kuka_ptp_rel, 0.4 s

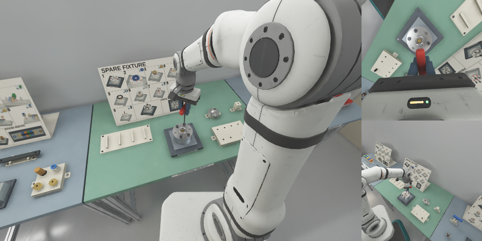R joints -18 8 117 0 56 -137, 454 132 1022, -1 0 -100, 42 91 0, 17. Torso joints 462. Camera 1 150 1489, 65 0 -76, 0 -100 0

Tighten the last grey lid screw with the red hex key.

PTP_REL {A1 0.01, A2 0.21, A3 0.20, A4 0.01, A5 -0.48, A6 -0.25}
GRIP(0.5)
